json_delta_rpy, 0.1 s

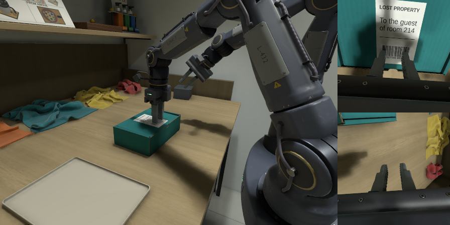R 500 -167 192, 66 2 -75, 75 2 66, 22. L 509 37 91, 0 0 -100, 2 -100 0, 30. Base. Camera 173 576 363, 44 -82 -36, -87 -49 4

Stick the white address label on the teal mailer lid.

{"right": {"position": {"x": -0.5, "y": -0.1, "z": 0.2}, "grip": 0.46}, "left": {"position": {"x": -3.3, "y": 14.8, "z": 16.8}}}
